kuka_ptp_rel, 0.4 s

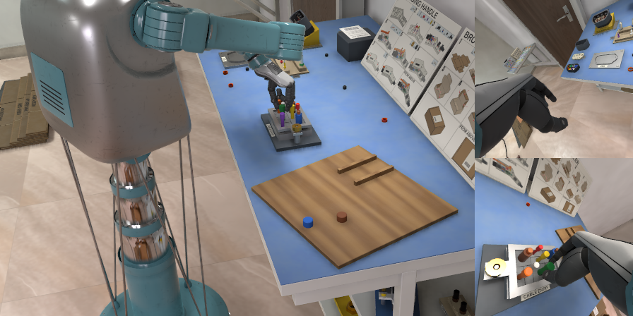R joints 74 20 -101 94 53 -108 152, 436 -158 87, 0 -1 -100, 27 -96 1, 8, tips 15 29 124, 16 61 126, 7 44 66. L joints 71 100 -76 123 56 -62 64, 378 498 247, 0 0 -100, -87 -50 0, 26, tips 15 -18 124, 15 -75 125, 7 -43 74. Torso joints 425. Base. Camera -668 -1409 949, 51 69 -52, 77 -63 -8

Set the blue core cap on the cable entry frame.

R: PTP_REL {A1 1.42, A2 2.31, A3 1.66, A4 4.20, A5 1.40, A6 -2.20, A7 0.27}
R: GRIP(20.4)
R: SET_thumb({thumb_x -0.2, thumb_y -7.4, thumb_z 0.1})
R: SET_index({index_x -1.0, index_y 9.4, index_z 0.0})
R: SET_middle({middle_x 0.2, middle_y -1.0, middle_z 5.1})
L: PTP_REL {A1 0.01, A2 0.01, A3 0.01, A4 0.06, A5 -0.02, A6 -0.04, A7 0.04}
